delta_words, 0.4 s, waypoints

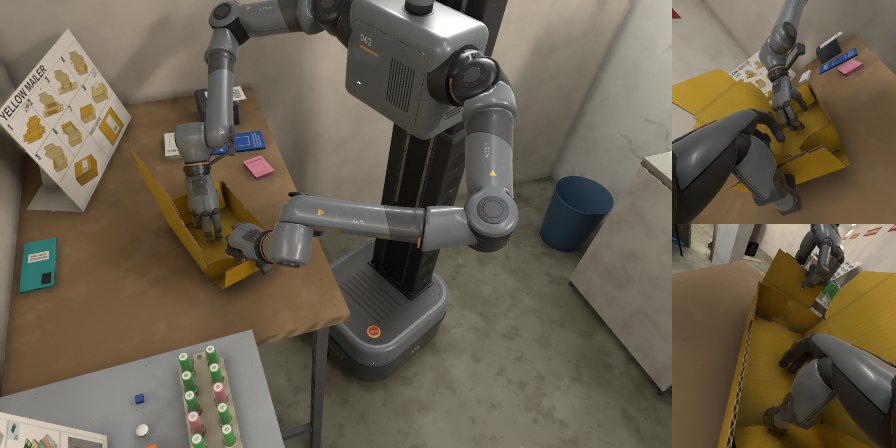R -262 925 864, 1 100 -1, 22 -1 -97, 62, tips 17 5 123, 27 84 125, 6 84 124, -13 41 66. L -150 852 707, -18 97 16, 75 24 -62, 30, tips 17 -14 108, 27 -78 109, 6 -44 75, -13 -40 67. Base. Camera 1743, 4 72 69, 100 -5 0

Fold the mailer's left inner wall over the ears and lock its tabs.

R down 14 away 3 tipright 1 close 5t500505501i500500500m500500501r500500500 L left 38 up 21 away 48 tipnear 4 cw 2 tipright 5 close 22t501488498i499511498m500500496r500500496 B500500500
